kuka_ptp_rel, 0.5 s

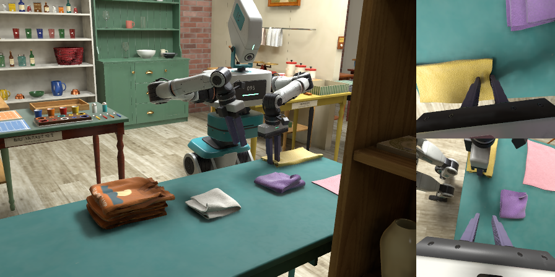R joints 106 65 -88 89 -69 94 -62, 483 -326 922, 8 31 -95, 100 -1 9, 36. L joints 102 -14 -104 62 -74 87 74, 445 -105 796, 0 11 -99, 0 -99 -11, 30. Torso joints 211. Base. Camera 1562 -1200 1350, -79 54 -29, 56 83 2

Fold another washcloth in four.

R: PTP_REL {A1 -0.03, A2 -0.01, A3 -0.01, A4 -0.07, A5 0.01, A6 -0.01, A7 -0.07}
L: PTP_REL {A1 -0.13, A2 -0.11, A3 -0.07, A4 -0.51, A5 0.13, A6 0.37, A7 -0.44}
L: GRIP(12.1)
